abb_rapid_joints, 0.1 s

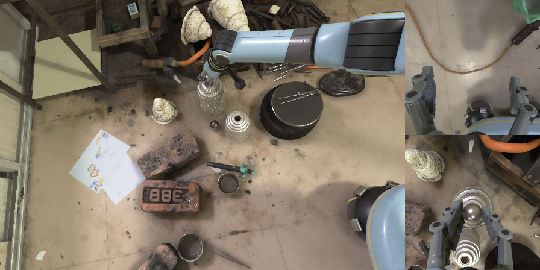R joints 45 41 37 36 -46 20, 519 -712 207, 23 -28 -93, -77 -64 0, 30. L joints 43 0 98 0 -115 0, 555 241 345, -3 0 -100, 0 -100 0, 104. Torso joints 8. Camera 548 -239 931, 4 -35 -94, -98 18 -11
T_ROB_R: MoveAbsJ [45.1,41.5,37.4,35.6,-46.5,20.0], vmax, fine, tool0;
T_ROB_R: g_MoveTo 29.5;
T_ROB_L: MoveAbsJ [43.2,-0.2,97.9,-0.3,-115.0,-0.1], vmax, fine, tool0;
T_ROB_L: g_MoveTo 104.0;
Set_torso [7.6];

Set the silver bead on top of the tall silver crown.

T_ROB_R: MoveAbsJ [49.2,39.8,29.6,34.9,-42.5,16.2], vmax, fine, tool0;
T_ROB_R: g_MoveTo 22.5;
T_ROB_L: MoveAbsJ [43.2,-0.1,97.9,-0.3,-115.0,-0.1], vmax, fine, tool0;
